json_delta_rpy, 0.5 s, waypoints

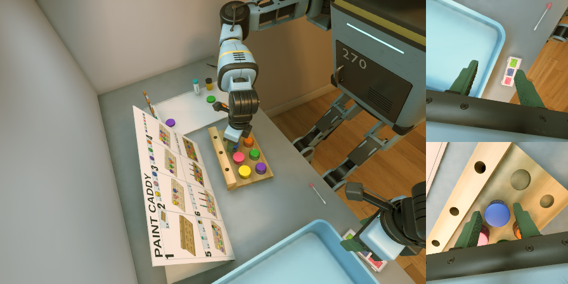R 531 -78 47, 9 -11 -99, -78 -62 0, 51. L 457 338 170, 2 -14 -99, -98 -20 1, 60. Base. Camera 748 329 683, -20 -56 -80, -90 43 -8

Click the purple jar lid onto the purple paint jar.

{"right": {"position": {"x": 32.7, "y": -47.9, "z": 41.5}, "rotation": {"roll": -2.6, "pitch": -1.9, "yaw": 6.2}}, "left": {"position": {"x": -0.1, "y": 0.0, "z": -0.4}, "rotation": {"roll": 0.0, "pitch": 0.2, "yaw": 0.0}}, "base": {"forward": -0.1, "left": -0.1, "turn_left": 0.0}}
